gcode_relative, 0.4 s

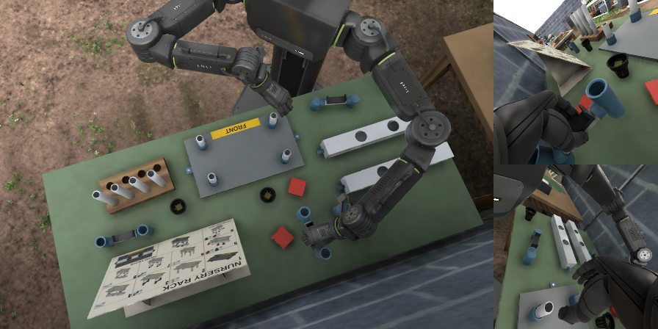R 295 63 196, -2 2 -100, 0 100 2, 48, tips 13 9 105, 18 70 106, 3 70 105, -11 70 102, -23 72 91. L 591 340 92, 0 1 -100, -71 71 0, 16, tips 14 -24 104, 17 -53 106, 3 -52 105, -11 -51 102, -24 -49 92. Base. Camera 743 190 1215, -22 -12 -97, -46 89 0

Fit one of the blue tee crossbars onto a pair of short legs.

T1 G91 G1 X0.2 Y0.4 Z0.4
T2 G91 G1 X-25.5 Y-80.5 Z31.7 A-0.4 B0.0 C-1.0 S1.5
T2 M100 (little) 0.6 1.0 -0.8
